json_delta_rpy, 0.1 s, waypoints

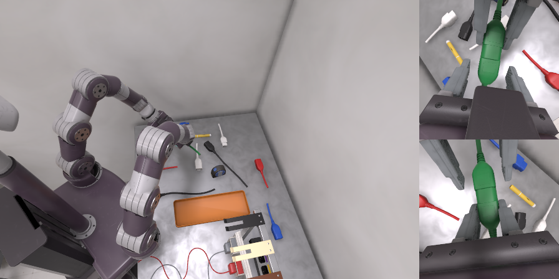R 473 52 961, 24 43 -87, 95 9 31, 34. L 468 113 958, 30 -56 -77, -95 -10 -30, 66. Base. Camera 48 -457 1905, 46 36 -82, 68 -73 6

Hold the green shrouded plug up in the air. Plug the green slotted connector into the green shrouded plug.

{"right": {"position": {"x": -0.1, "y": 0.4, "z": 0.5}, "rotation": {"roll": 0.0, "pitch": -0.2, "yaw": 0.3}, "grip": 0.26}, "left": {"position": {"x": -14.1, "y": 25.6, "z": 33.1}, "rotation": {"roll": -0.3, "pitch": 0.1, "yaw": 0.0}}, "base": {"forward": 0.2, "left": 0.0, "turn_left": 0.0}}
